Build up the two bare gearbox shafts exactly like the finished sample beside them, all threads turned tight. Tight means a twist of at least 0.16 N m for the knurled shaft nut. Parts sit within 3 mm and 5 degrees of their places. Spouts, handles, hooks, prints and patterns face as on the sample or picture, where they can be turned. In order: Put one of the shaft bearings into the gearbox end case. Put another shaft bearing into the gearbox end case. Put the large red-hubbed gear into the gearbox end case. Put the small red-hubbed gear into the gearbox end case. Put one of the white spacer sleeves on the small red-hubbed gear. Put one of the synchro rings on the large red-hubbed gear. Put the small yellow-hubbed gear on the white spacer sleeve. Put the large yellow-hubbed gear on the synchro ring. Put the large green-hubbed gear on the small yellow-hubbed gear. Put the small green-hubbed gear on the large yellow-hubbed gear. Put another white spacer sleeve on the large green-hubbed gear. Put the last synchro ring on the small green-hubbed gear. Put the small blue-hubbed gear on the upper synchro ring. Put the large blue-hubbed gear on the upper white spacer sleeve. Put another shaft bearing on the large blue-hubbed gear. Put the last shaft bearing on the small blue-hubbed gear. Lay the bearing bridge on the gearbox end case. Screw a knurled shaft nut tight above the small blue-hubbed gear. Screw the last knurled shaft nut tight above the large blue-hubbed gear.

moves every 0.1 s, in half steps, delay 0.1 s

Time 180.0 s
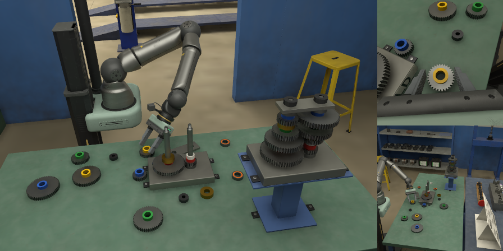C533 R455693501444571456438500579060e502609606

hold
hold
R500500500500500500460
R500500500500500500460
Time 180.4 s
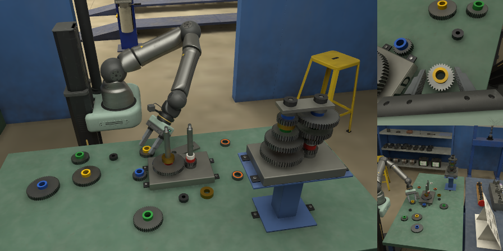C533 R456693502444571456438500578030e502609606

R500500500500500500460
hold
R500490500
R500474500
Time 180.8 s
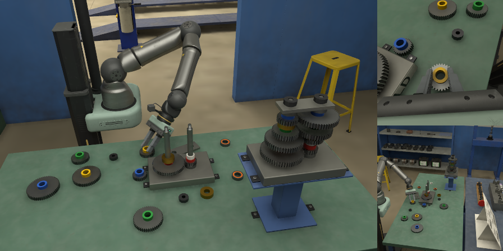C533 R456692501445571456438500578030e502609606

R502450500500498500500
R504424497500496500500
R506410497500494500500
R509404493500490500500
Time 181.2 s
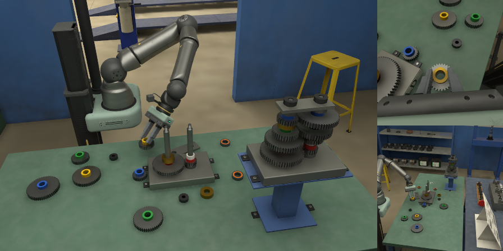C533 R456678501446571455436500577030e496600611

R516402487498484502500
R522402484498478502500
R526410482500472500500
R529424479500468500500
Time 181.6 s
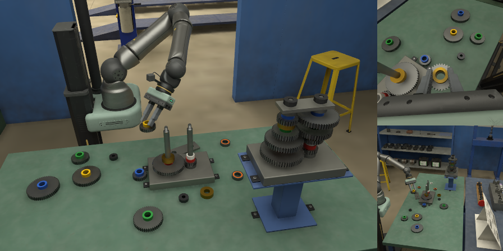C533 R461654497456571445422500562030e486588616

R533440479498466500500
R533454479498464500500
R533464479500464500500
R535470478500466500500
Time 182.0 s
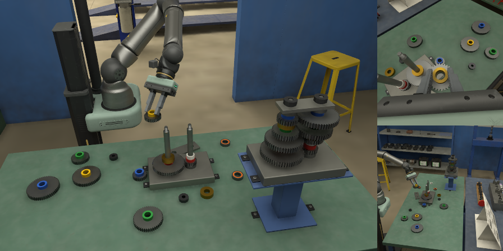C533 R468646493471571436409500542030e476577617

R539472476498466500500
R546474473500466500500
R556476467500466500500
R567478459500466500500
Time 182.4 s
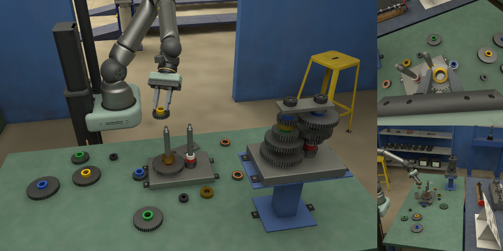C533 R478640487488571431401500517030e467567611

R574482454500470500500
R578490452500476500500
R572496455498484500500
R557500465500492498500
